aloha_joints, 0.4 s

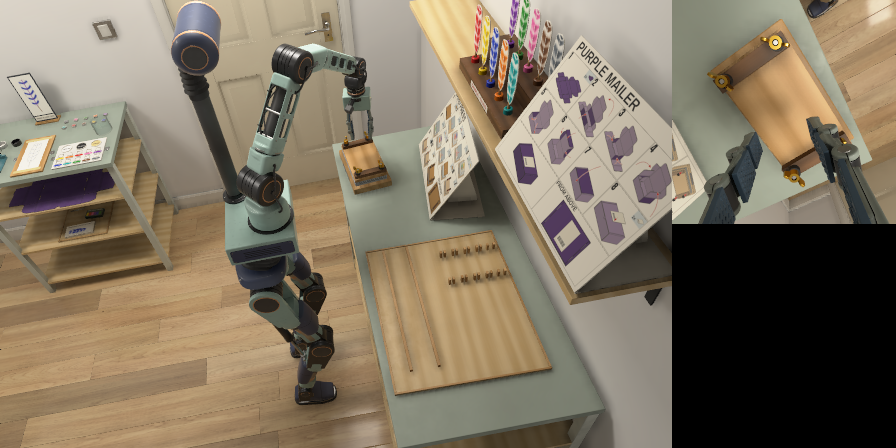R joints -38 31 10 96 -7 53 -25, 391 368 188, 1 0 -100, -97 24 -1, 53. Torso joints 425. Base. Camera 211 -1180 1399, 1 68 -73, 98 -15 -12
[-0.663, 0.544, 0.180, 1.679, -0.122, 0.924, -0.439, 0.38, 0.425, 0.000, 0.000, 0.000]

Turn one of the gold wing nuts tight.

[-0.676, 0.646, 0.334, 1.604, -0.249, 0.934, -1.032, 0.38, 0.425, 0.000, 0.000, 0.000]
